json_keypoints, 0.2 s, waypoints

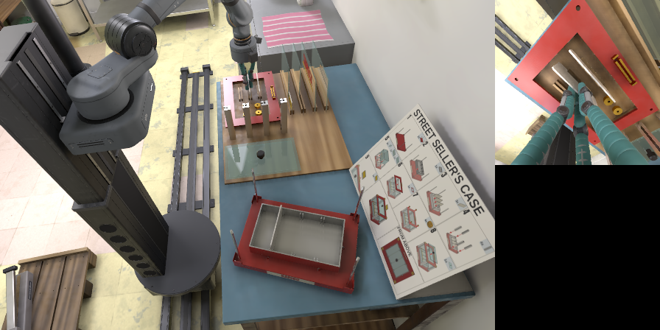R 448 396 56, 0 0 -100, 100 0 0, 7. Base. Camera 444 -698 875, -3 63 -77, 99 -8 -10
{"arm": {"points": [448.0, 396.3, 175.6, 434.3, 396.4, 55.6, 461.5, 396.4, 55.6]}, "base": [0.0, 0.0, 0.000]}

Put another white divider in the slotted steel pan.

{"arm": {"points": [448.0, 396.3, 187.6, 437.8, 396.4, 67.6, 458.0, 396.4, 67.6]}}
